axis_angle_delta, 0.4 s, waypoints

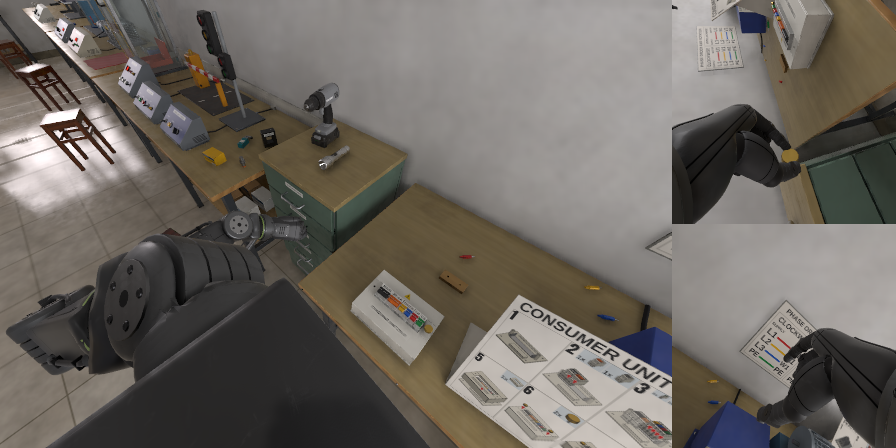R 585 -276 1191, 46 1 -89, 89 0 46, 42, tips 13 2 104, 13 77 105, 5 37 63, -8 34 56, -18 33 50. L 328 465 949, 64 41 -65, -54 84 0, 7, tips 13 -26 104, 14 -53 105, 6 -38 53, -9 -36 47, -18 -35 43. Base. Head 48 50. Camera 106 54 1513, 43 48 -77, 74 -67 0

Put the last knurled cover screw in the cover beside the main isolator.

right position: -0.1 0.1 0.1; rotation: -0.68 -0.73 -0.09 0.2; gripper: 4.2; thumb: 0.0 0.1 0.0; middle: 0.0 0.0 0.0; ring: 0.0 0.0 0.0; little: 0.0 0.0 0.0
left position: -0.1 0.1 0.0; rotation: -0.92 -0.40 -0.02 0.1; gripper: 0.0; thumb: 0.1 -1.0 -0.3; index: 0.1 0.9 -0.3; middle: 0.0 0.0 0.0; ring: 0.0 0.1 -0.1; little: 0.0 0.0 0.0
base: 2.4 -2.8 2.8
